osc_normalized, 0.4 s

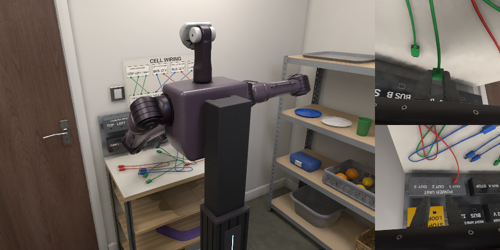R 487 -366 212, 75 15 -64, -19 98 0, 26. L 608 -22 79, 57 29 -77, -46 89 0, 17. Base. Camera -790 529 792, 82 -45 -36, -49 -87 -2

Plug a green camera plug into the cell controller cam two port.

[0.000, 0.000, 0.000, 0.000, 0.000, 0.000, 0.53, -0.089, 0.386, 0.103, -0.008, 0.009, -0.289, 1.00, 0.000, 0.000, 0.000]
